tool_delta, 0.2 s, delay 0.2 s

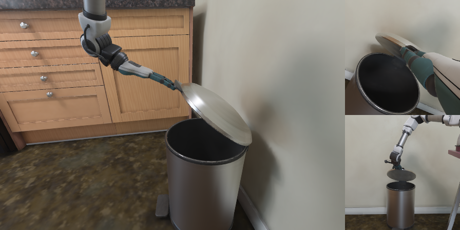R -93 193 576, 16 99 -1, 99 -16 -5, 30, tips 56 104 74, 27 144 97, 4 154 102, -18 145 97. Camera 805, -1 43 90, 100 3 0

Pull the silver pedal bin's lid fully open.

R501584436503500500501t500500500i500500500m500502497
